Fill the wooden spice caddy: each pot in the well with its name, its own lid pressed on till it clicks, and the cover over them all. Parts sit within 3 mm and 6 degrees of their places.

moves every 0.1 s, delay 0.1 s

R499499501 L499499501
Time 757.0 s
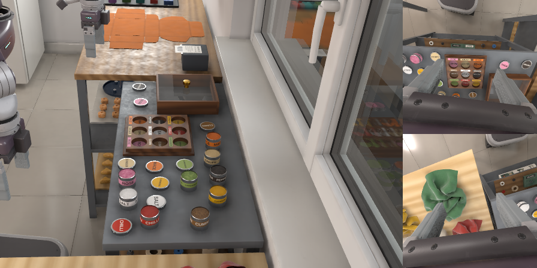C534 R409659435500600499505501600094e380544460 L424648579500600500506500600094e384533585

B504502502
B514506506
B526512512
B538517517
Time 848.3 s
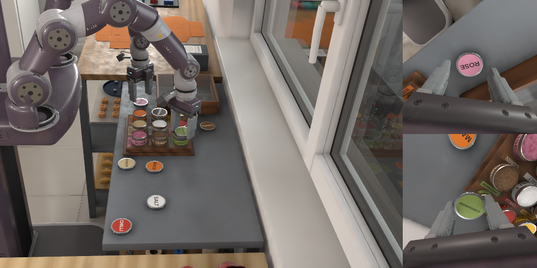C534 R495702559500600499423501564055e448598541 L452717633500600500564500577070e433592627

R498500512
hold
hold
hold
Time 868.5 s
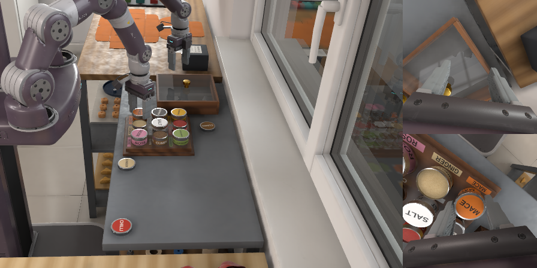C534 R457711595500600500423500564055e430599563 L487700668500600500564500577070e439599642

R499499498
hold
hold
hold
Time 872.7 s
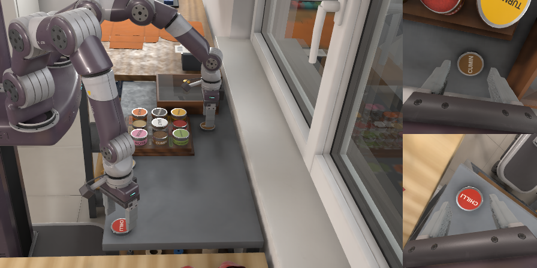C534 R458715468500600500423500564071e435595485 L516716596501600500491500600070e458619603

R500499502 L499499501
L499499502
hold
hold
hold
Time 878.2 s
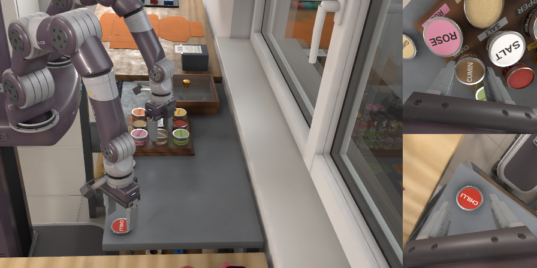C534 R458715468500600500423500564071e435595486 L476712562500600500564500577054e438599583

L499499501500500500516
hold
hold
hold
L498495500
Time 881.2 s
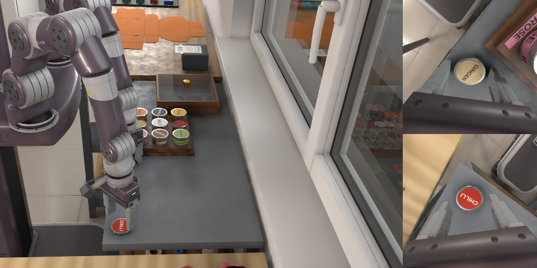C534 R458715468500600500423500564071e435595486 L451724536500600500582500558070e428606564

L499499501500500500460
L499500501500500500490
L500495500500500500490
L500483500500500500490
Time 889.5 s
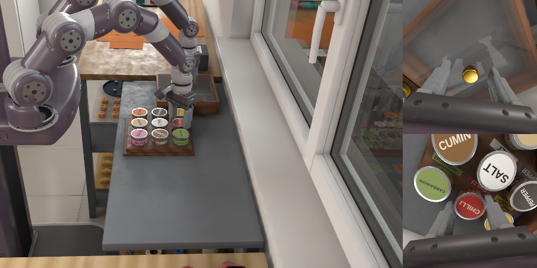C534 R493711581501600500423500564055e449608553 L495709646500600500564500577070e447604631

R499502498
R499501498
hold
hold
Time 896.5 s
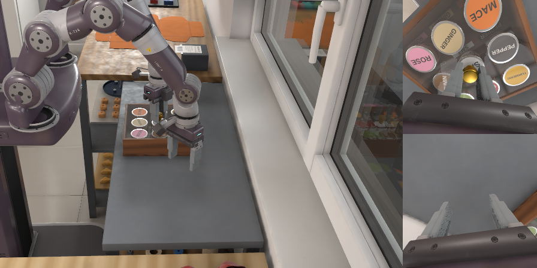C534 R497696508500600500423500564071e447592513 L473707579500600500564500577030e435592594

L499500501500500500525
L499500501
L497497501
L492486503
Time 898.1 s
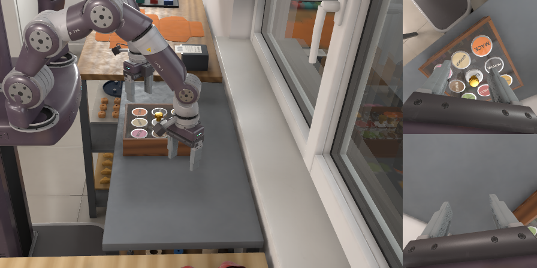C534 R497696508500600500423500564071e447592513 L457689585500600500564500577070e415577601

hold
hold
hold
hold
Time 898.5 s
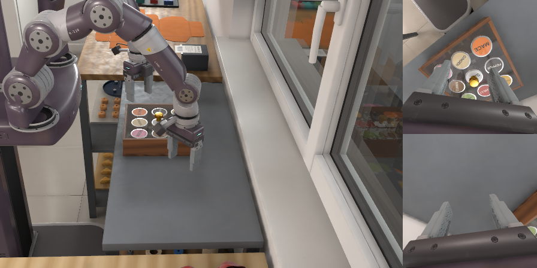C534 R497696508500600500423500564071e447592513 L457689585500600500564500577070e415577601

hold
hold
hold
hold
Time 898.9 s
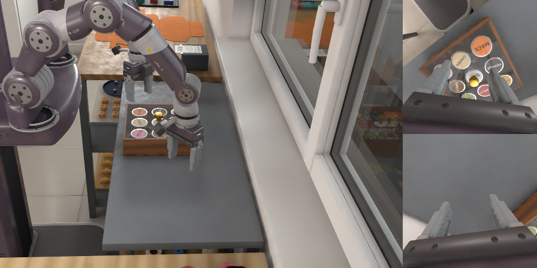C534 R497696508500600500423500564071e447592513 L456689585500600500564500577070e415577601

done
